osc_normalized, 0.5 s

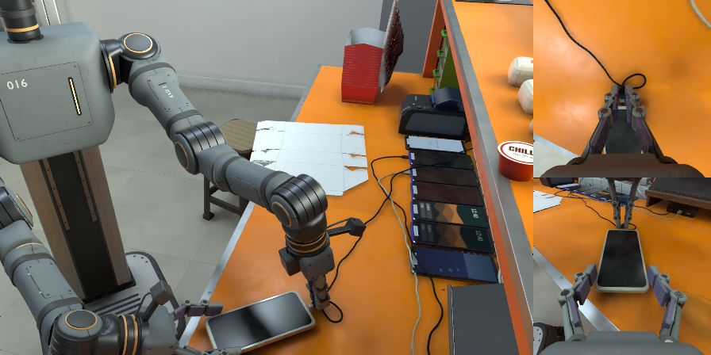R 655 145 25, 12 92 -38, 99 -13 0, 83. L 677 321 31, 3 20 -98, 99 -13 0, 10. Camera 1100 -25 650, -72 41 -56, 50 87 0

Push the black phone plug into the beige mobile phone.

[0.000, 0.000, 0.000, 0.000, 0.000, 0.000, -0.39, -0.004, -0.051, -0.002, 0.000, 0.000, 0.000, 1.00]
